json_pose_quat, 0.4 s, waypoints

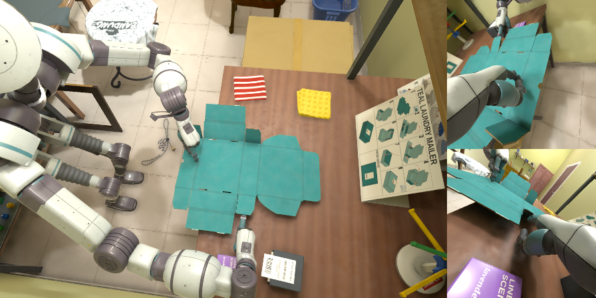R 877 -320 751, 2 21 -98, 7 97 21, 0, tips 44 96 117, 36 172 125, 8 50 80. L 596 50 807, -12 11 -99, -70 70 17, 0, tips 44 -96 117, 40 -135 150, 8 -50 80. Base. Camera 849 -447 1881, -8 41 -91, 99 12 -3
{"right": {"position": [0.877, -0.320, 0.751], "rotation": [0.008, 0.038, 0.994, 0.105], "gripper": 0.000, "thumb": [0.044, 0.096, 0.117], "index": [0.036, 0.172, 0.125], "middle": [0.008, 0.050, 0.080]}, "left": {"position": [0.596, 0.050, 0.807], "rotation": [0.035, 0.381, -0.921, -0.075], "gripper": 0.000, "thumb": [0.044, -0.096, 0.117], "index": [0.040, -0.135, 0.150], "middle": [0.008, -0.050, 0.080]}, "base": [0.000, 0.000, 0.000]}

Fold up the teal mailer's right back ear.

{"right": {"position": [0.878, -0.320, 0.751], "rotation": [0.007, 0.038, 0.994, 0.106], "thumb": [0.045, 0.096, 0.118], "index": [0.036, 0.173, 0.125], "middle": [0.007, 0.049, 0.081]}, "left": {"position": [0.681, 0.019, 0.797], "rotation": [0.001, 0.374, -0.927, 0.008]}}
